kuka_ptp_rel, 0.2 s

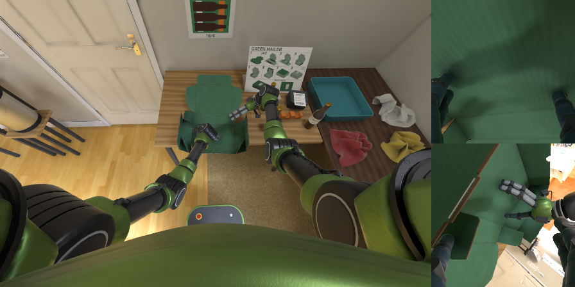R joints 7 34 53 23 -74 -134, 662 -126 142, -17 77 -62, -61 41 68, 126, tips 0 -75 145, 12 74 146, -12 74 147. L joints -26 15 65 -43 -61 -71, 616 41 19, 35 -25 -90, 51 86 -4, 126, tips 0 75 145, 12 -73 147, -12 -74 147. Torso joints 725. Base. Camera 93 25 913, 45 -3 -89, -4 -100 2

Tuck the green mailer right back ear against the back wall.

R: PTP_REL {A1 0.56, A2 0.58, A3 -1.07, A4 -0.92, A5 0.25, A6 -0.88}
L: PTP_REL {A1 0.01, A2 -0.03, A3 0.05, A4 0.01, A5 0.00, A6 -0.02}
L: GRIP(116.6)
